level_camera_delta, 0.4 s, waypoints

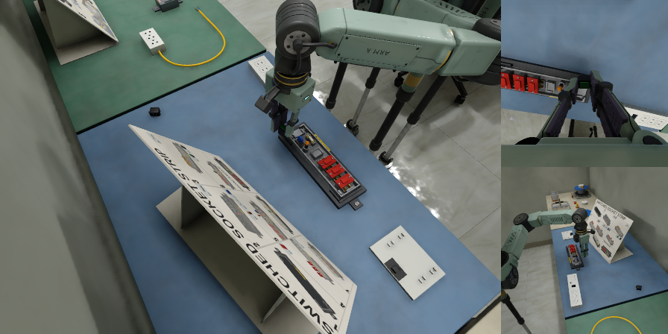R 66 542 429, -1 100 0, -70 -1 71, 20. Base. Camera 632, -2 86 51, 100 2 0

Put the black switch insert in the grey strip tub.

R530500487500575500490 B500500500
